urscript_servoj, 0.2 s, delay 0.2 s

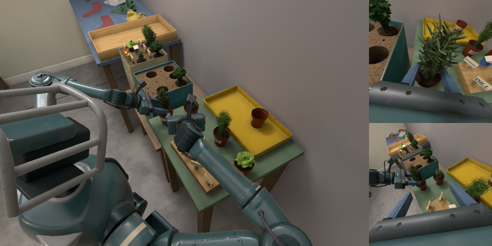R joints 117 51 -89 131 -105 49 50, 426 -36 236, 60 62 -50, 72 -70 0, 95. L joints 115 65 -117 129 -130 35 57, 499 160 100, 71 -44 -54, -52 -85 0, 53. Torso joints 235. Base. Camera 61 -384 770, 48 46 -75, 65 -76 -5
servoj([2.0369, 0.8887, -1.5551, 2.2831, -1.8259, 0.8518, 0.8727]) # right
rq_move(35) # right
servoj([2.0007, 1.1267, -2.0443, 2.2437, -2.2715, 0.6167, 0.9894]) # left
rq_move(133) # left
set_torso([0.235])
set_base([0.000, 0.000, 0.0000])

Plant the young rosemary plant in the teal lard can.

servoj([2.0360, 0.8890, -1.5555, 2.2836, -1.8261, 0.8509, 0.8724]) # right
servoj([1.9647, 1.0907, -2.0326, 2.2132, -2.3075, 0.6097, 1.0199]) # left
rq_move(146) # left
